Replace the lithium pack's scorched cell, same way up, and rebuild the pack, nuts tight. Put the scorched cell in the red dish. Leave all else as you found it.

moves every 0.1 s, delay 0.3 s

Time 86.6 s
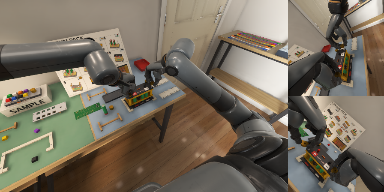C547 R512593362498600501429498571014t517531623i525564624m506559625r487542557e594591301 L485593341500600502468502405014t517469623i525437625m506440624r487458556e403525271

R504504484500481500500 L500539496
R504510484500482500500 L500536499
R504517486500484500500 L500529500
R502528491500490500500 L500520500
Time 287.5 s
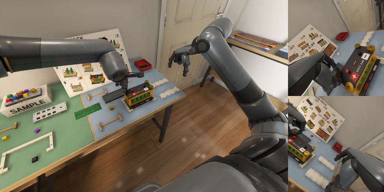C547 R542581374499600501446499584053t517499624i528593626m506544575r487540567e602585296 L477600359499600500516500401006t516470623i525440625m506456564r487459558e417522279

Rt500508500i500494500 Lt500495499i499506498
Rt500511500i499491500 Lt500501500i500499500
Rt500511500i499491500 Lt500501500i500499500
Rt500510500i499491500 Lt500502500i500499500
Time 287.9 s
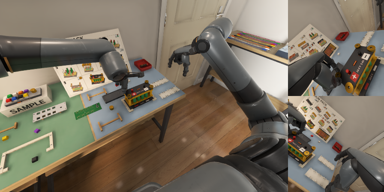C547 R542581374499600501446499584052t517500624i528593626m506544575r487540567e603585296 L477600359499600500516500401007t516470623i525440625m506455563r487458557e417522279

Rt500510500i499491500 Lt500502500i500499500
Rt500509500i499490500 Lt500506500i501493500m500501502r500501502
Rt500507500i500494500 Lt500506500i501491499m500501506r500501505
Rt500497500i500496499 L500499500i500494499m500502507r500502506
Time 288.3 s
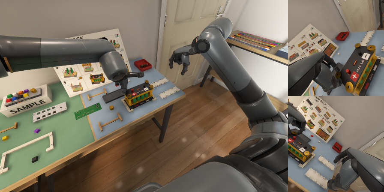C547 R542581374499600501446499584033t517513624i527581626m506544575r487540567e603585296 L477600359499600500516500401010t516472623i525437625m506455563r487458557e417522279

Rt500501499i499492498m500500499r500500499 Lt500501500i500498500m500501507r500501506
Rt500501500i500496500m500499500r500499500 Lm500500506r500500505
Rt500502500i500499500m500499500r500499500
Rt500506499i500496499m500500499r500500499 Lr500500502
